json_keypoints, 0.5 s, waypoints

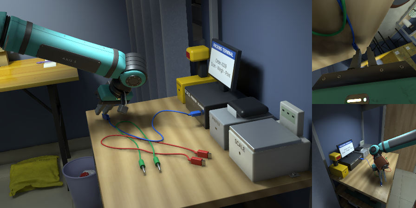R 603 173 857, -45 54 -71, -89 -37 28, 18. Camera 500 -1044 1338, 22 90 -37, 96 -27 -9
{"arm": {"points": [657.3, 108.5, 942.8, 620.3, 180.4, 852.2, 586.6, 166.3, 862.6]}}

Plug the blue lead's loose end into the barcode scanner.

{"arm": {"points": [655.5, 108.9, 941.7, 629.5, 185.2, 850.8, 594.2, 170.4, 856.7]}}
